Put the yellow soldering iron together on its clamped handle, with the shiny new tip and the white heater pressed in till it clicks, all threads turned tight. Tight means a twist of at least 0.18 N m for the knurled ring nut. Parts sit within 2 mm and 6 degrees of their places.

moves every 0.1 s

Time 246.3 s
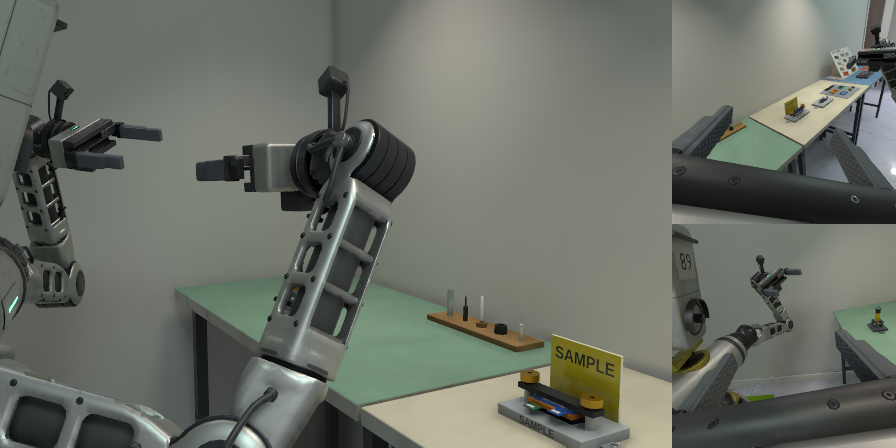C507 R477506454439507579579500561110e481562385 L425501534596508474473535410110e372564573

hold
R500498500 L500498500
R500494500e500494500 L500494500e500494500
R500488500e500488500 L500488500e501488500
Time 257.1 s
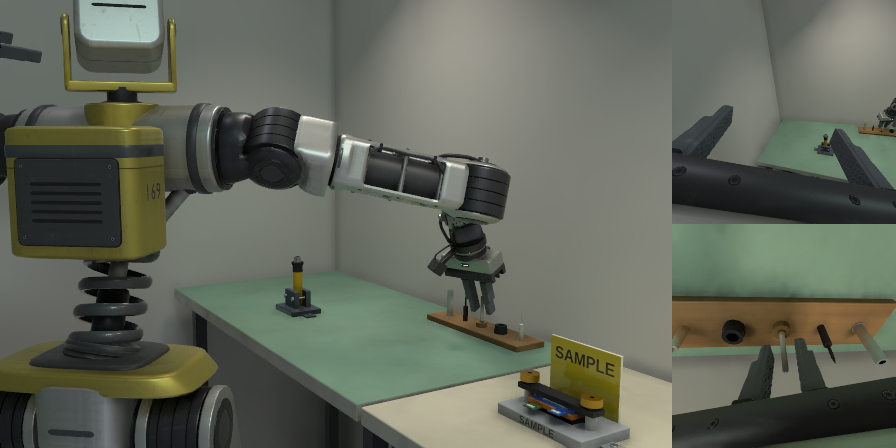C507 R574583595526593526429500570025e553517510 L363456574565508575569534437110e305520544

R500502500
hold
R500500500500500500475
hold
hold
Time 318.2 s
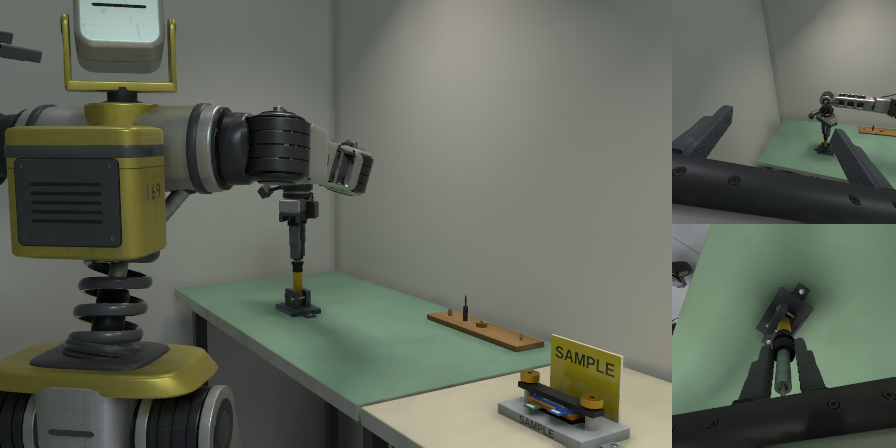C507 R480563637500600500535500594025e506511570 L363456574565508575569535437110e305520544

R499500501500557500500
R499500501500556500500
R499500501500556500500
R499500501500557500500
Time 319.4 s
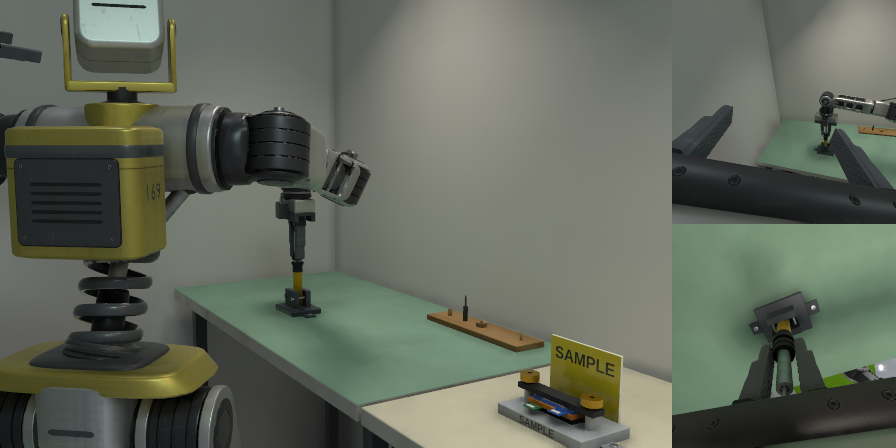C507 R480563637500600500528500404024e504516570 L363456574565508575569535437110e305520544

R500500501500556500500
R500500500500557500500
R500500500500557500500
R500500500500557500500
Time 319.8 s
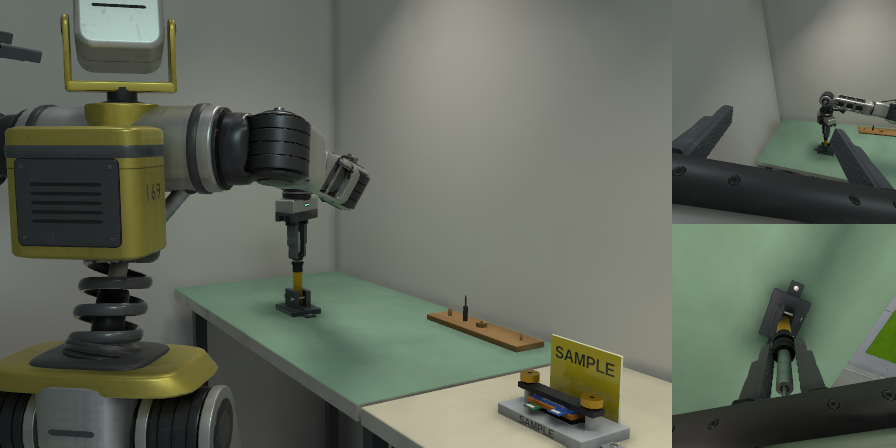C507 R480563637500600500448500415025e504517570 L363456574565508575569534437110e305520544

R500500500500545500500
R500500500500522500500
R500500500500506500500
hold
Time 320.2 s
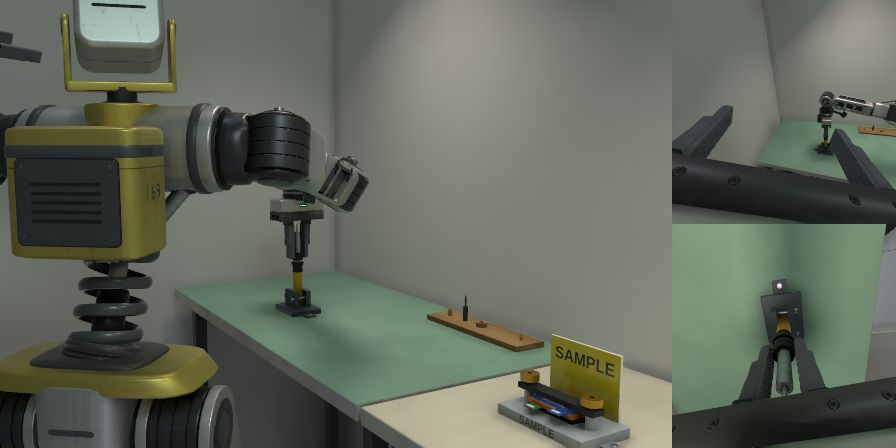C507 R480563637500600500418500442025e503518570 L363456574565508575569535437110e305520544

hold
R500500500500500500510
R500500500500500500509
hold
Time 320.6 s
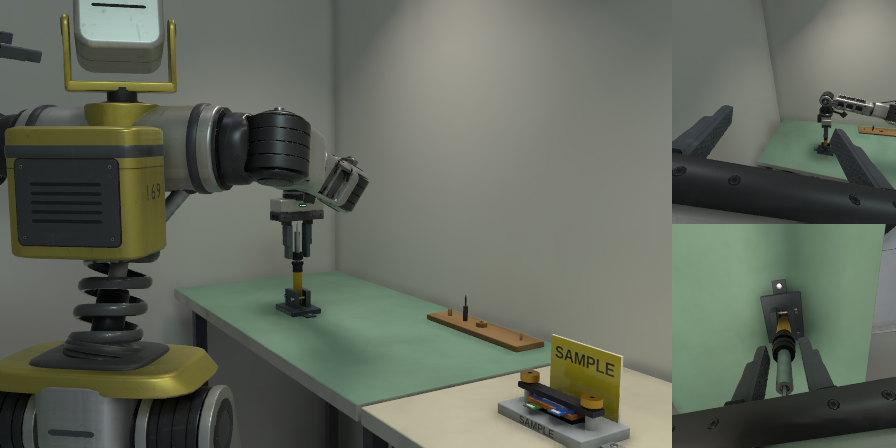C507 R480563637500600500418500443034e503518570 L363456574565508575569535437110e305520544

hold
R500500500500488500500
R500500500500468500500
R500500500500455500500
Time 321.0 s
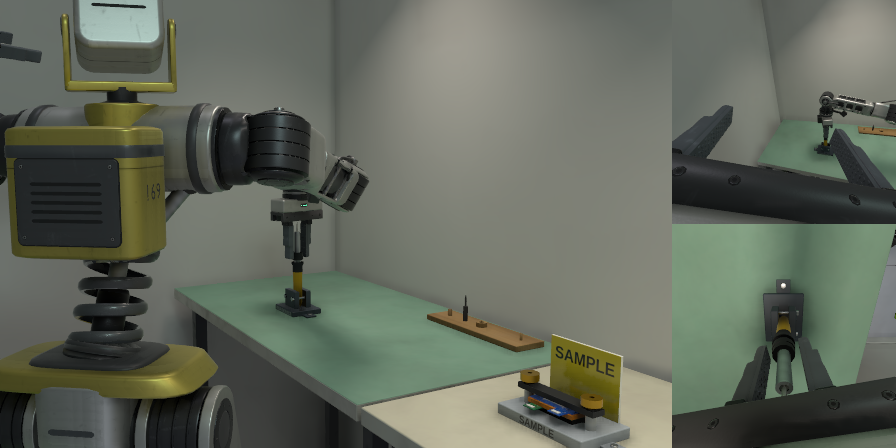C507 R480563637500600500432500427034e503517570 L363456574565508575569534437110e305520544

R500500500500450500500
R500500500500449500500
R501500500500449500500
R501500500500449500500
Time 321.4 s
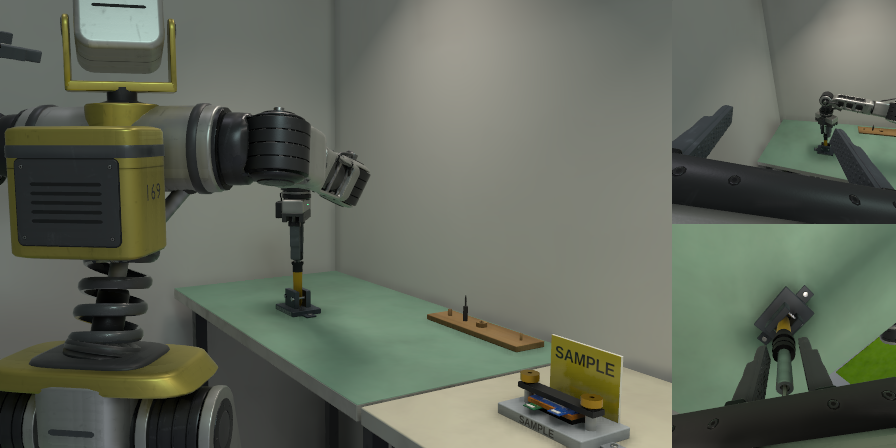C507 R480563637500600500500500400034e504516570 L363456574565508575569534437110e305520544

R500500500500449500500
R500500500500449500500
R500500500501449500500
R500500500500449500500
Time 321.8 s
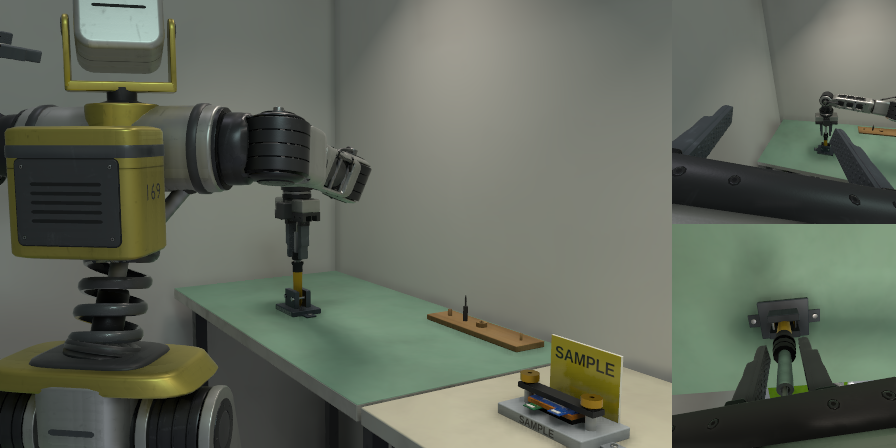C507 R480563637500600500568500426034e505514570 L363456574565508575569534437110e305520544

R500500500500449500500
R499500500500449500500
R500499500500450500500
R500499500500461500500
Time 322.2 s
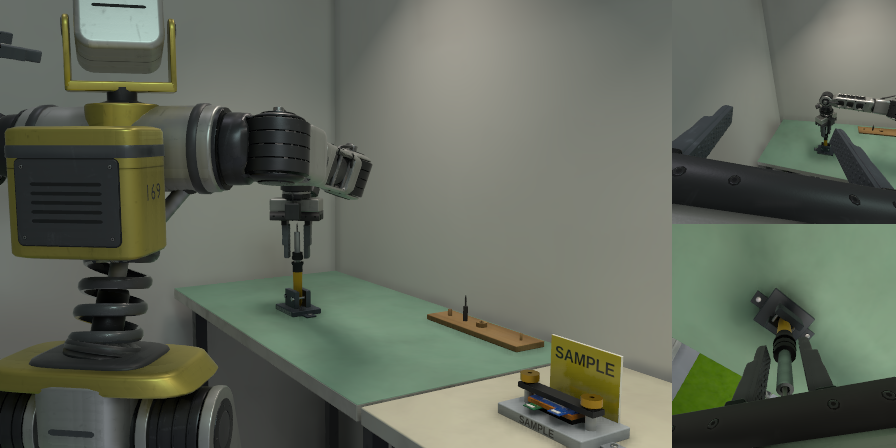C507 R480563637500600500600500492034e505512570 L363456574565508575569534437110e305520544

R500500500500480500500
hold
hold
R500500500500500500486
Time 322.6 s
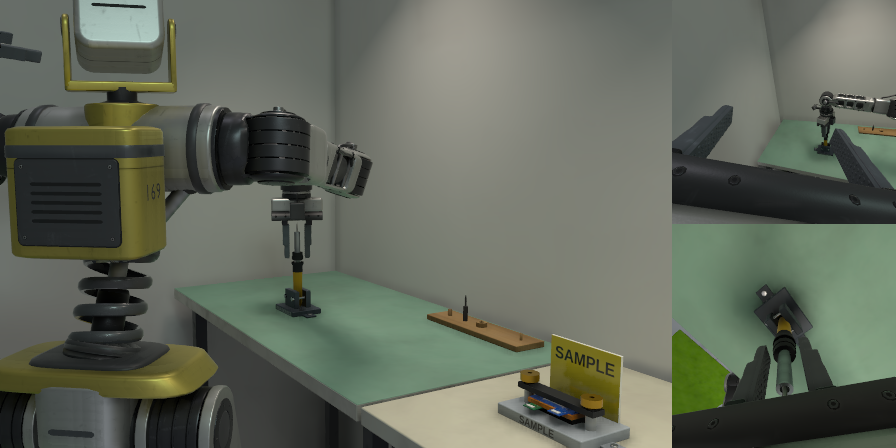C507 R480563637500600500600500510034e505512570 L363456574565508575569534437110e305520544

hold
hold
hold
R500500500500512501500
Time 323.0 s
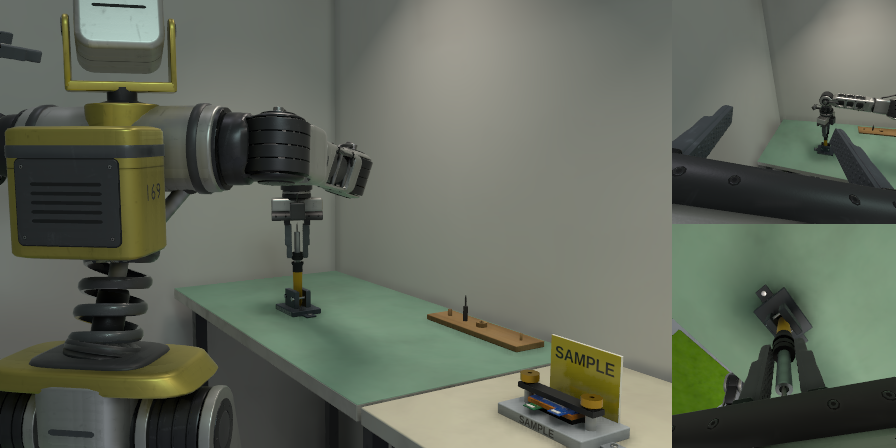C507 R480563637500600500599500510025e505512570 L363456574565508575569535437110e305520544

R500500500500532500500e498506499
R500500500500547500500
R499500500500552500500
R499500500500553500500
